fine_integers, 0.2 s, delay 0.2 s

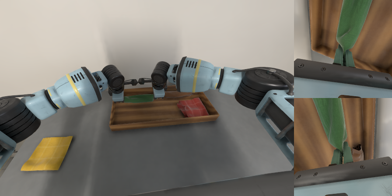R 622 -115 66, 32 1 -95, 95 0 32, 5. L 621 79 65, 32 -1 -95, -95 0 -32, 4. Base. Head -7 45. Camera 166 -10 513, 71 -9 -70, -12 -99 0
62224,-11500,6588,20507,20521,3436,501,62063,7899,6458,-20440,20552,-3366,360,0,0,0,-1204,7792

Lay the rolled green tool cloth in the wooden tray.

65960,-11517,4396,20272,20279,3947,473,65783,7776,4262,-20211,20310,-3830,422,2,16,0,-1183,7795
